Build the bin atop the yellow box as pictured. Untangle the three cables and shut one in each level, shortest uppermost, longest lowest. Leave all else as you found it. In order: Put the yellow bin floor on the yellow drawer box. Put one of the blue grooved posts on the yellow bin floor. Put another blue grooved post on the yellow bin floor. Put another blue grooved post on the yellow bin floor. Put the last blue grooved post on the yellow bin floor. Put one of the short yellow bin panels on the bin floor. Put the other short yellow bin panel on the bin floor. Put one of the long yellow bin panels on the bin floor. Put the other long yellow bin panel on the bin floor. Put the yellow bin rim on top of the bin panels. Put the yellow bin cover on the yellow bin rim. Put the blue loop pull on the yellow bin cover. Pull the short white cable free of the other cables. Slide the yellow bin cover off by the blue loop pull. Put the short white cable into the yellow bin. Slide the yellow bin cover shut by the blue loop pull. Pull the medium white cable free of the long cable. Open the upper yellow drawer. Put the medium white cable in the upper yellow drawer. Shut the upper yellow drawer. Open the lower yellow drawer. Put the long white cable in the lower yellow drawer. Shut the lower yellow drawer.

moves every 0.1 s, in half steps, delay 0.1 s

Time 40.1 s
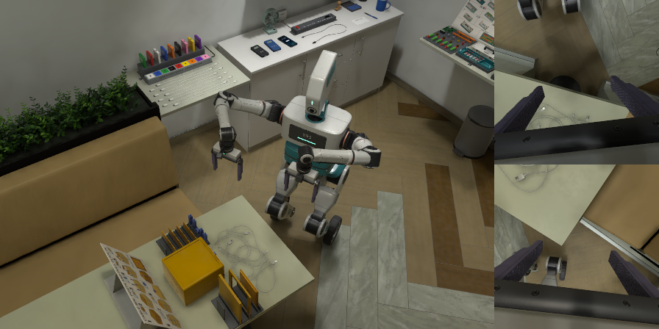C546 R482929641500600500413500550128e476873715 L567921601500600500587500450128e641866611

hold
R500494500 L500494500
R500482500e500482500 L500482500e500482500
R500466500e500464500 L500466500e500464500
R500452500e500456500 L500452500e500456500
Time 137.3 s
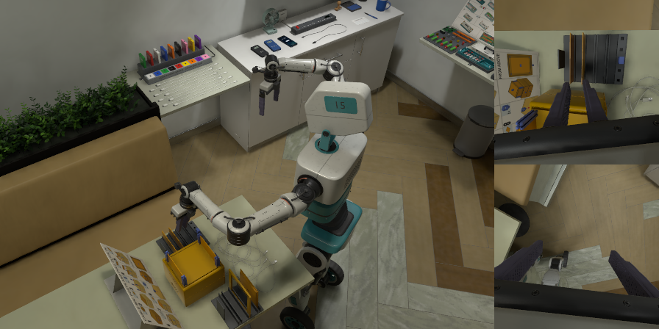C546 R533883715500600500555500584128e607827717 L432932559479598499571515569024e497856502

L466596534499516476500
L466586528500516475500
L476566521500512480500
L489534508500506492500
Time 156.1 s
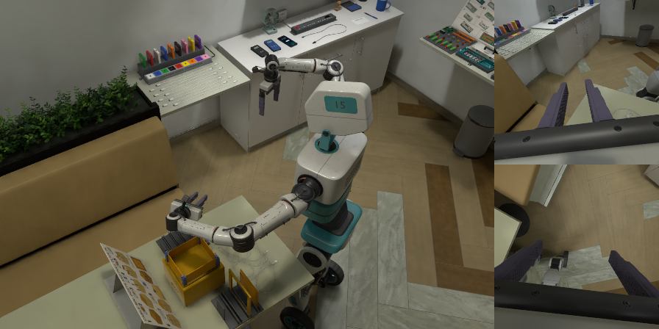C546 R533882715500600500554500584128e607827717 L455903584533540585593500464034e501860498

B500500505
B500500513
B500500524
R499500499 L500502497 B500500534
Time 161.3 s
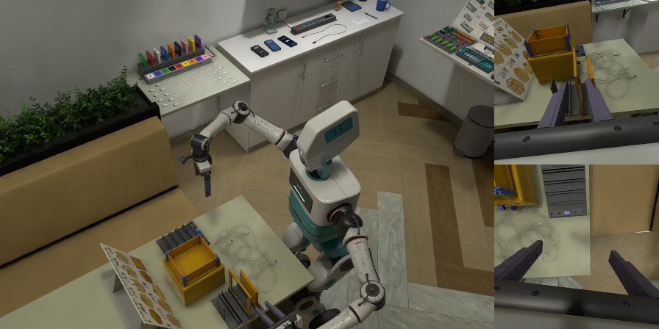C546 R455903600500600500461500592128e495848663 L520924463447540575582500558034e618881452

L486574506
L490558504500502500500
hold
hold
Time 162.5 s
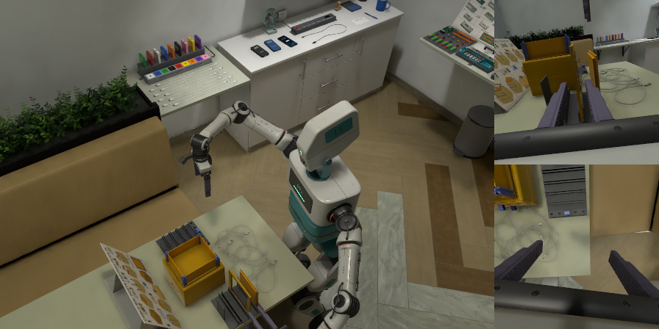C546 R455903600500600500461500592128e495848663 L512950473444501583583500556034e596904456

L481504527501500501466e494496503
L489500514e494490500
hold
L500500500
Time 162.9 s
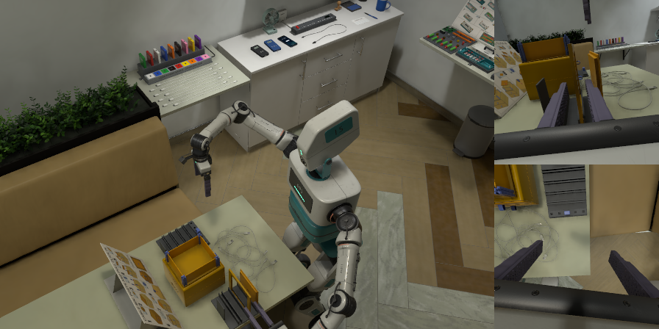C546 R455903600500600500461500592128e495848663 L509950477444500583583500556034e594903456

hold
hold
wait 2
L501474499
L500446500501500499500
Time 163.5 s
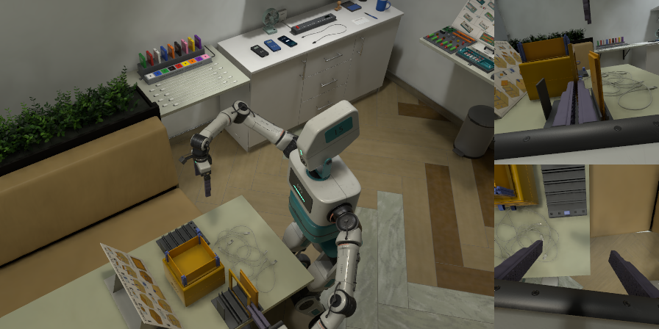C546 R455903600500600500461500592128e495848663 L509950477444500583583500556006e594903456

L496428501506500492500
L490424501511500483500
L480418500520500469500
L470410501528502458500
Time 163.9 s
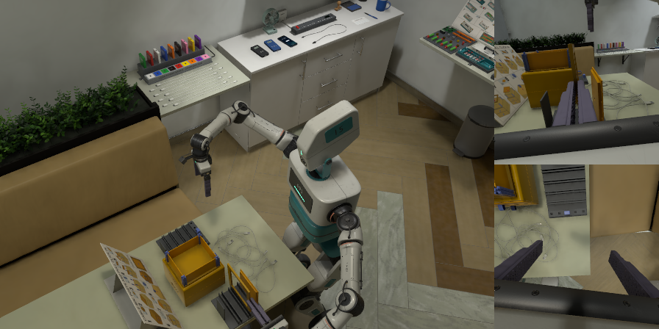C546 R455903600500600500461500592128e495848663 L508937477444501583582492556006e601895453

L459406504533502453500e484460496
L446406508533502453500e472458500
L433410512531500455500
L422420518530500456500
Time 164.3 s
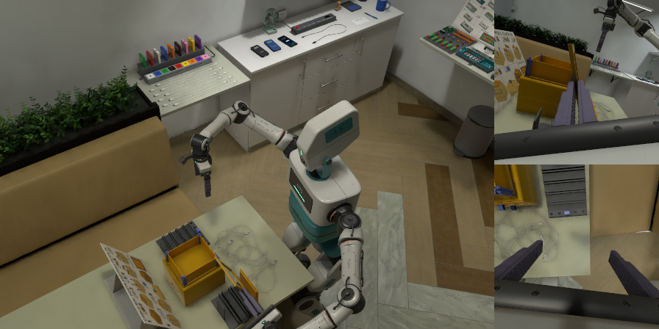C546 R455903600500600500461500592128e495848663 L500917478445501584574454549006e598886452

L411438526530500456500
L404458536530500456500
L406486548531498455500
L414510552533494453500
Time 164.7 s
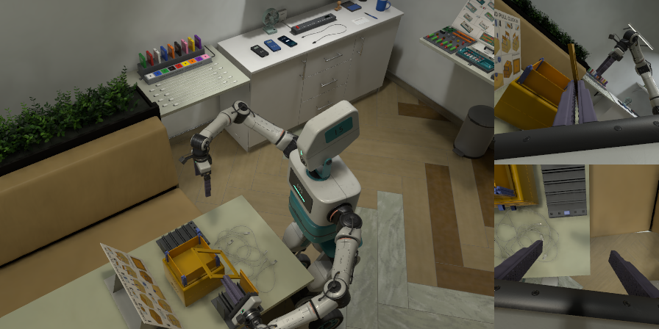C546 R455903600500600500461500592128e495848663 L481903484446501584553423535006e584882455

L425534555534494452500e439506527
L433548555534494452500e448512529
L440556556533494453500
L450556552530494456500
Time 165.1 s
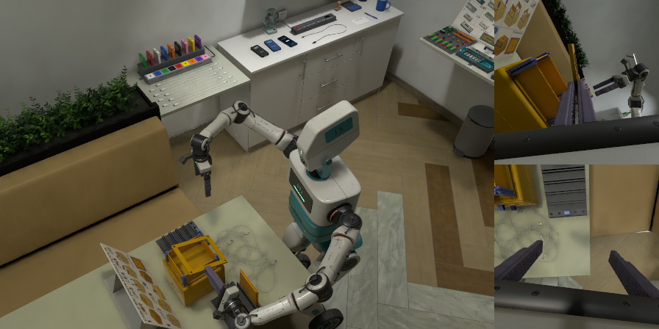C546 R455903600500600500461500592128e495848663 L464909496444500583521403514006e569883462

L470536532519496473500
L490512510
L500500500
L503500500500500500500
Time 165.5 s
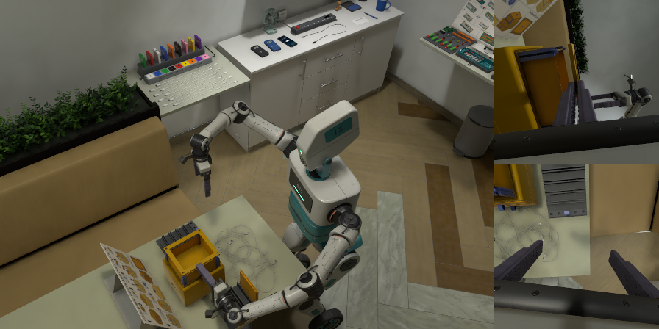C546 R455903600500600500461500592128e495848663 L457916503441500581500400500006e564887466

hold
hold
L499506499
L499512499500500500500
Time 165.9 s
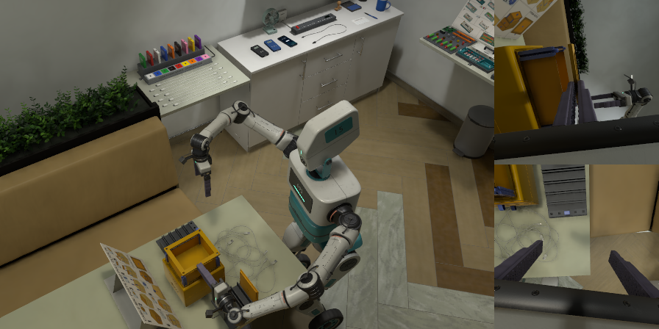C546 R455903600500600500461500592128e495848663 L457917503441500581500400500006e564887465

L500516500
L500516500
L500514500
L500510500500500500514
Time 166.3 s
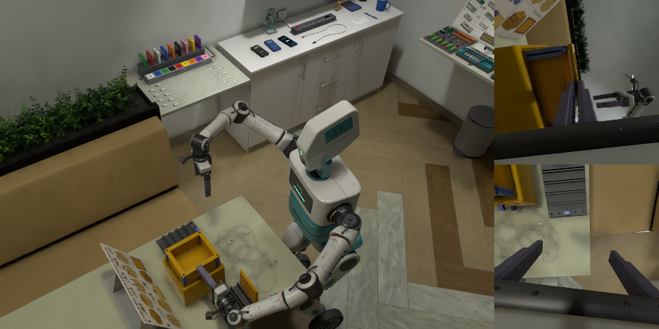C546 R455903600500600500461500592128e495848663 L457920503441500581500400500006e563889466

L500506500
hold
hold
hold
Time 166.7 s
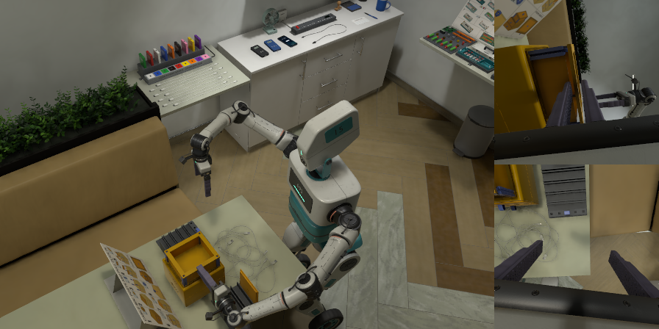C546 R455903600500600500461500592128e495848663 L457921503441500581500400500020e563890467

hold
L501502499
L510500487
L518496476
L523480486
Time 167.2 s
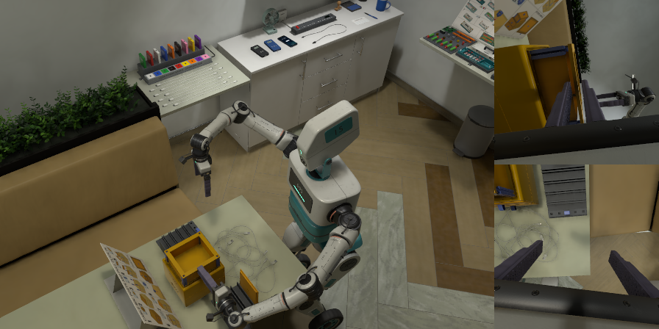C546 R455903600500600500461500592128e495848663 L458921501441500581500400500020e563890466

L521468504
L508474514
L496492513
L493500510
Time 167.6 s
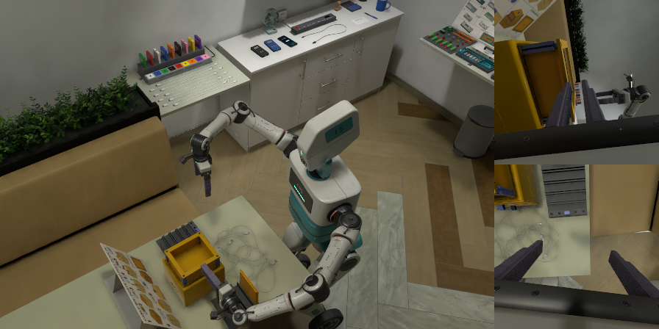C546 R455903600500600500461500592128e495848663 L461916502441500581500400500020e569887462

L496500507
L497498506
L494500506
L494500506
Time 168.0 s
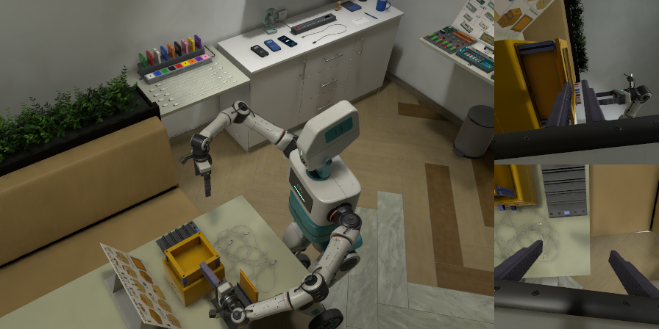C546 R455903600500600500461500592128e495848663 L460916503441500581500400500020e568887463

L497500506
L497500506
L496498501
L503490477
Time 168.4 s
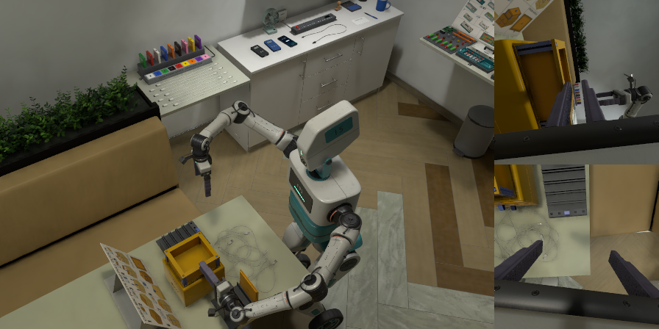C546 R455903600500600500461500592128e495848663 L459916504441500581500400500020e567887463

L510482456e503490497
L507486465e500488500
L503496489e497498500
hold
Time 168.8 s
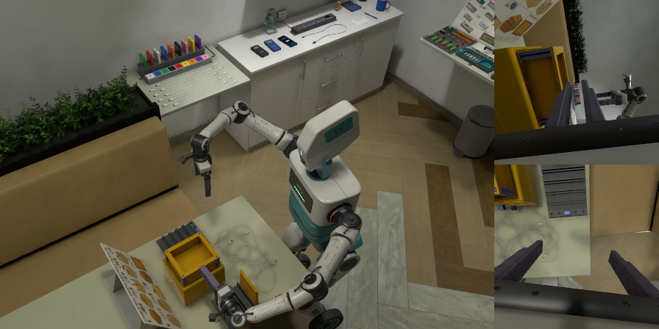C546 R455903600500600500461500592128e495848663 L461913498441500581500400500020e567885463

hold
L534498486479500515516
L571498475460502531500
L586498468453506538500
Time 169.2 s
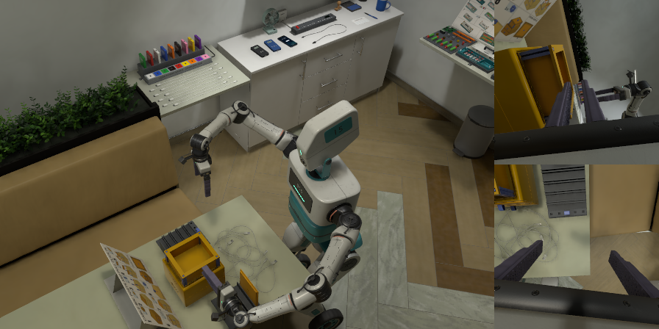C546 R455903600500600500461500592128e495848663 L465913496441504581508401510020e570884461

L585504469453508538500
L584508471453510538500
L586514471455512539500e575484482
L586522471455512539500
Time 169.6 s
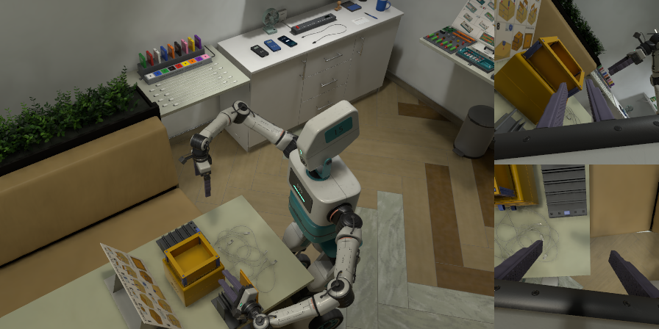C546 R455903600500600500461500592128e495848663 L484914490443516581536417542036e589879454

L584530471453514538500
L584538471455516537500
L585544469455518537500
L585550469456520535500
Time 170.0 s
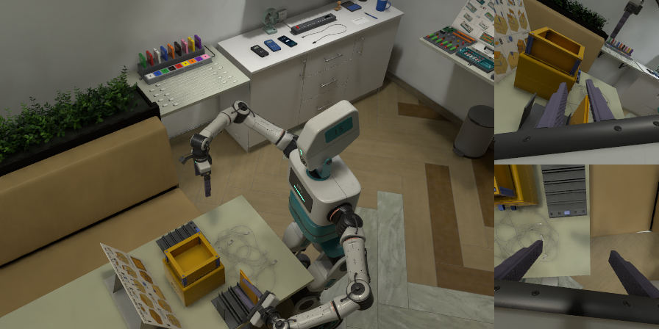C546 R455903600500600500461500592128e495848663 L503922483445527579561449561036e606879452

L584556471456522535500
L584562471457524537500
L579560472460522534500
L550538482474514520500
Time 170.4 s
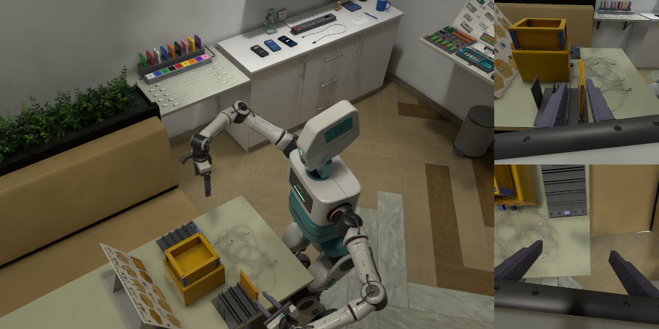C546 R455903600500600500461500592128e495848663 L521934476448538577580489560036e619882452

hold
hold
hold
hold
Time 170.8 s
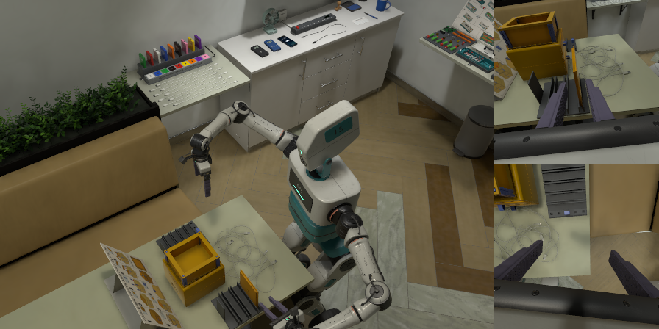C546 R455903600500600500461500592128e495848663 L525937475449541576582498557036e623883453

hold
L493532510520502514500
L487564518539500526500
L484578521547498530500
L482566524541496530500e402580507
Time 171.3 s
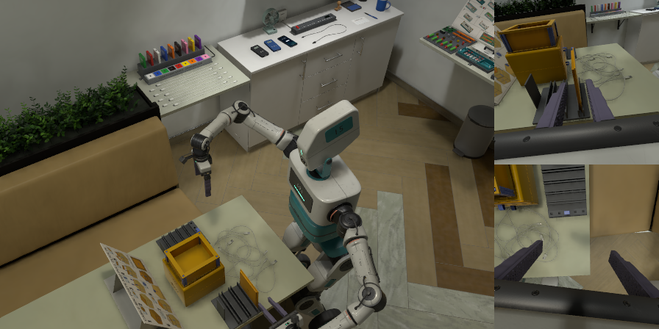C546 R455903600500600500461500592128e495848663 L524944477447525581583497556036e615886452

L477542534525498520500
L470518541
L473504538
L479500530500498500464
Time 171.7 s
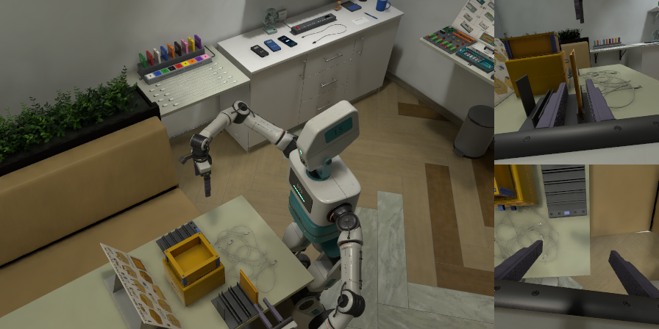C546 R455903600500600500461500592128e495848663 L519954484444500583583498556036e601899454

L487500515
hold
hold
hold
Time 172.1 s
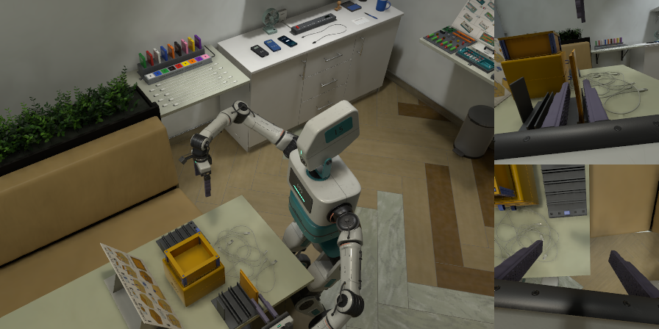C546 R455903600500600500461500592128e495848663 L516954488443500582582498557015e600899454

hold
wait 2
L500474500
L499446501500500497500
L492428503506502494500
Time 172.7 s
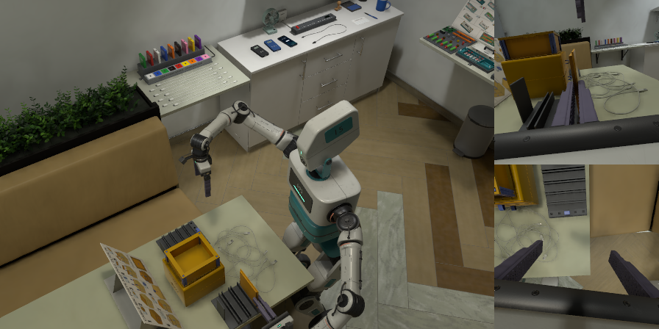C546 R455903600500600500461500592128e495848663 L516952488443500582582498557008e601898453

L480424506513504487500
L460418511526506475500e486470497
L446410514534506463500e473470498
L446410514534506458500e470470498
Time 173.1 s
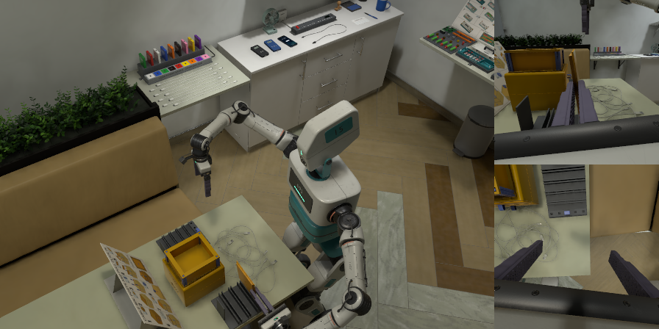C546 R455903600500600500461500592128e495848663 L509933490446497584582478553008e602889452

L450416513531506455500
L453426513530502453500
L452438514528500452500
L445456515527498451500
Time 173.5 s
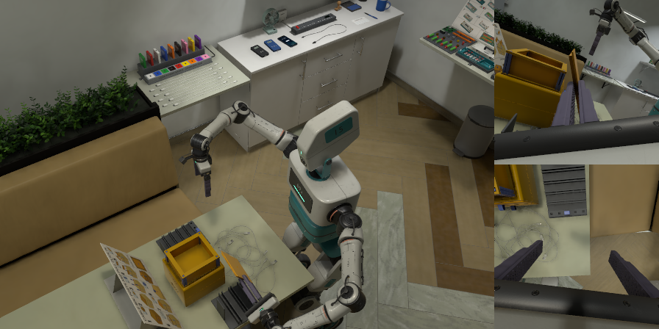C546 R455903600500600500461500592128e495848663 L500918492447497585572445542008e599883452

L435470517527496451500
L424482517527494451500
L416490518527494451500
L409496519528494452500
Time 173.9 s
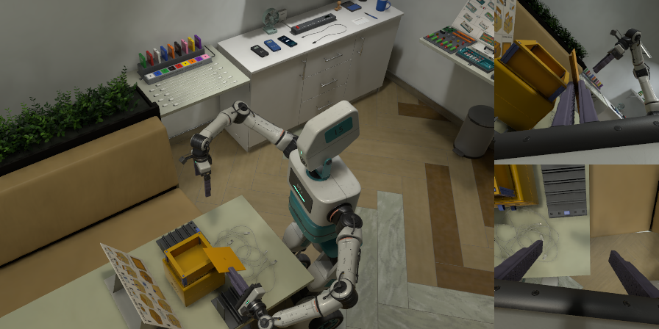C546 R455903600500600500461500592128e495848663 L484910496445500583541413528008e586879455

L405500521528494452500
L401504522528494452500
L405504521528494455500
L441504514519494473500
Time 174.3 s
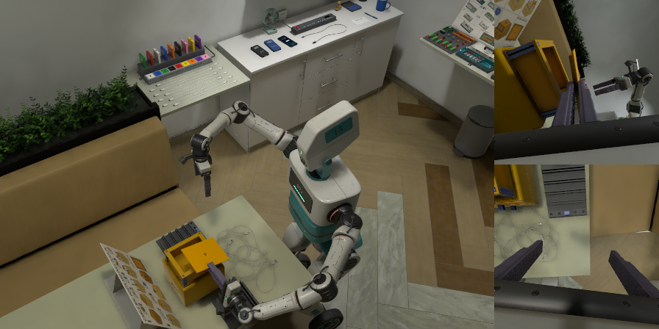C546 R455903600500600500461500592128e495848663 L466910500443503582510401511008e572879461

L480502503506496492500
hold
L501500499500500500500
hold
